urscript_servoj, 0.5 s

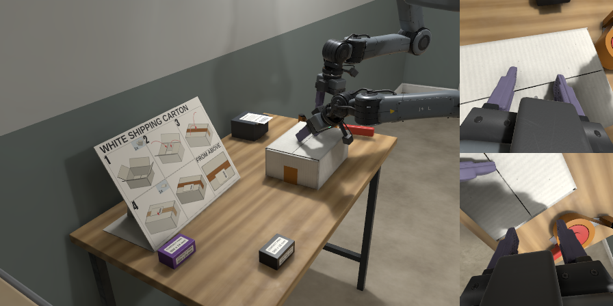R joints -29 10 -11 127 -6 -93 0, 269 -213 159, 8 -5 -100, 36 -93 8, 62. L joints -1 4 -35 90 -33 -39 0, 373 -116 123, 27 -67 -69, -93 -37 0, 60. Torso joints 601. Camera 840 1016 659, -16 -88 -44, -98 20 -5
servoj([-0.5099, 0.1826, -0.1886, 2.2211, -0.1085, -1.6221, -0.0026]) # right
rq_move(87) # right
servoj([-0.0253, 0.0755, -0.6081, 1.5678, -0.5829, -0.6822, 0.0040]) # left
rq_move(93) # left
set_torso([0.601])

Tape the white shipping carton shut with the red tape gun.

servoj([-0.5930, 0.2966, -0.2169, 2.2779, -0.2319, -1.5937, -0.1621]) # right
rq_move(88) # right
servoj([-0.0270, 0.0776, -0.6105, 1.5624, -0.5784, -0.6851, 0.0009]) # left
